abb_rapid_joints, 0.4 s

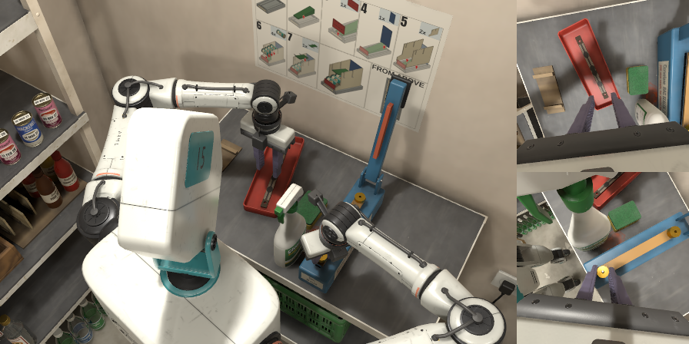R joints 102 36 -100 122 91 -69 24, 385 -55 107, 12 22 -97, 89 -46 1, 27. L joints 100 42 -95 95 98 -91 63, 485 202 130, 0 0 -100, 16 -99 0, 40. Torso joints 397. Camera -146 -395 1253, 43 43 -79, 67 -74 -4
T_ROB_R: MoveAbsJ [102.5,35.9,-100.2,122.2,90.7,-68.9,24.1], vmax, fine, tool0;
T_ROB_R: g_MoveTo 26.8;
T_ROB_L: MoveAbsJ [99.9,41.6,-95.1,95.3,97.8,-90.8,62.5], vmax, fine, tool0;
T_ROB_L: g_MoveTo 39.9;
Set_torso [396.7];

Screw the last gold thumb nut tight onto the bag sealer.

T_ROB_R: MoveAbsJ [105.5,30.7,-102.3,124.7,85.3,-72.4,64.7], vmax, fine, tool0;
T_ROB_R: g_MoveTo 41.8;
